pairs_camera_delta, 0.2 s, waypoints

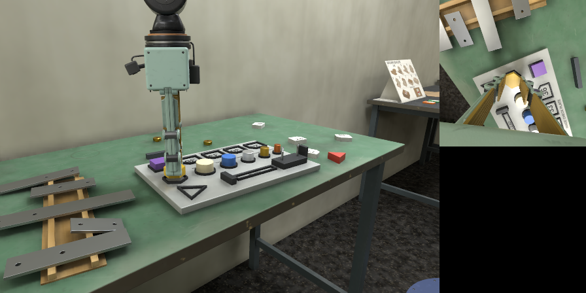R -101 31 683, 0 95 31, -7 -31 95, 41. Base. Camera 1153, 0 -95 -31

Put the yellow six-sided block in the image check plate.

position x=+0 y=+8 z=+2 rotation rx=+0.0 ry=-0.2 rz=+0.0 grip=-12
